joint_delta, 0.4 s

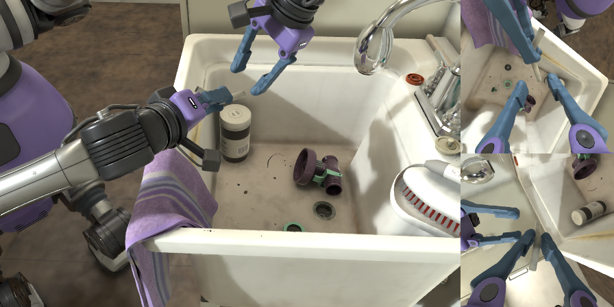R joints 73 -17 -64 57 -70 47 -105, 451 327 415, -20 94 -27, -53 -33 -78, 9. L joints 126 -14 120 75 43 106 42, 467 383 446, -36 -20 -91, -93 1 36, 36. Torso joints 64. Camera 816 14 780, -51 48 -71, 68 74 1

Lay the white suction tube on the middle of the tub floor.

R500500500500500500500491 L498493501513503492496500
